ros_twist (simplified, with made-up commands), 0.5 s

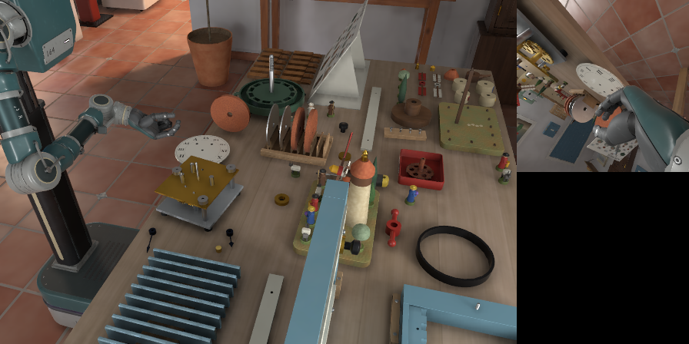R 397 63 908, 91 21 35, 34 8 -94, 15, tips 15 31 125, 23 62 126, 6 62 125, -10 40 66, -21 39 60. Base. Camera 952 -994 1622, -21 76 -62, 97 25 -2

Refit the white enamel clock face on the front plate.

twist: {linear: {x: -0.063, y: -0.037, z: -0.049}, angular: {x: -0.01, y: 0.27, z: -0.19}}
gripper: {position: 0.016}
thumb: {thumb_x: 0.000, thumb_y: 0.000, thumb_z: 0.000}
index: {index_x: 0.000, index_y: 0.000, index_z: 0.000}
middle: {middle_x: 0.000, middle_y: 0.000, middle_z: 0.000}
ring: {ring_x: 0.000, ring_y: 0.000, ring_z: 0.000}
little: {little_x: 0.000, little_y: 0.000, little_z: 0.000}
cmd_vel: {linear: {x: 0.000, y: 0.000}, angular: {z: 0.000}}
